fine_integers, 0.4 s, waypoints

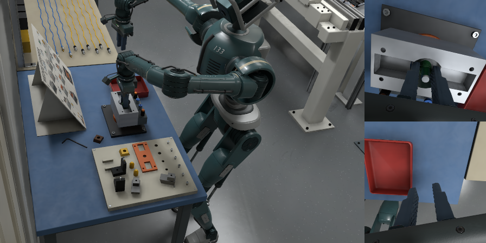R 392 -341 164, 1 0 -100, 29 -96 0, 24. L 449 -41 79, 0 0 -100, 0 -100 0, 19. Base. Camera 821 1250 1155, -34 -68 -65, -93 34 13
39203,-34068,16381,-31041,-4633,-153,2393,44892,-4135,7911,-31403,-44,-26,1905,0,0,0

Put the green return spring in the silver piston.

39219,-34068,16354,-31041,-4634,-153,2393,44913,-4155,7437,-31407,-35,-43,0,-8,-4,0
